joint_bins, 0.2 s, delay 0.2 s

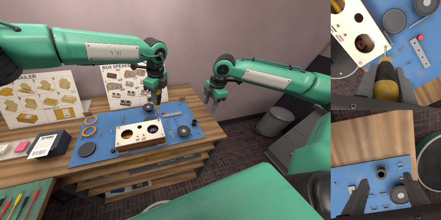R joints 101 73 -94 120 96 -94 141, 475 -377 180, 0 1 -100, -100 8 0, 55. L joints 116 -1 -107 82 -62 79 118, 546 -125 238, 1 0 -100, 67 -74 0, 29. Torso joints 580. Base. Camera 132 -29 575, 68 -23 -70, -32 -95 0

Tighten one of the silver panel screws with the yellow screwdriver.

128 128 128 128 128 128 128 128 120 131 139 129 118 135 43 1 128 128 128 128
